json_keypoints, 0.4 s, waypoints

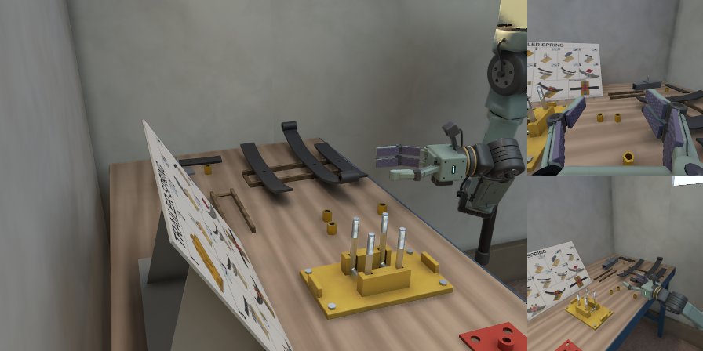R 653 128 124, 97 -24 0, -24 -97 -1, 91. Base. Camera 1178 973 515, -27 -88 -39, -95 30 -3
{"arm": {"points": [536.3, 157.1, 124.1, 666.0, 182.1, 124.3, 639.5, 74.5, 123.4]}, "base": [0.0, 0.0, 0.000]}

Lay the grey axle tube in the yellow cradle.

{"arm": {"points": [608.1, 137.0, 243.8, 727.8, 164.0, 194.6, 700.4, 56.5, 193.8]}, "base": [-0.2, 0.1, 0.000]}
